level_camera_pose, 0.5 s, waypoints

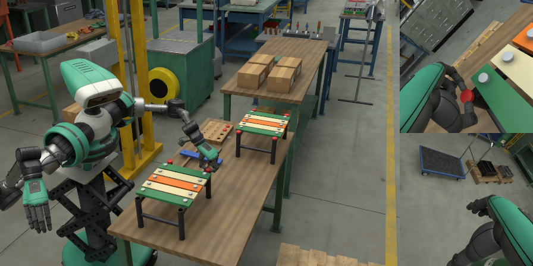R -534 873 1017, 0 100 1, 36 0 -93, 96, tips 15 -12 123, 21 106 124, 4 106 125, -13 107 122, -28 104 102. L 26 1027 1502, 2 100 -2, -84 2 54, 11, tips 18 -28 107, 18 -64 108, 6 -45 63, -10 -43 56, -22 -42 51. Base. Camera 1179, -1 48 88, 100 2 0
R367718504500600501536500407096t500500500i500500500m500500500r500500500l500500500 L506757625502600498416502554011t500500500i500500500m500500500r500500500l500500500 B500500500

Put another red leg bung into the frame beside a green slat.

L507755626502600498416502554014t500502500i500499500
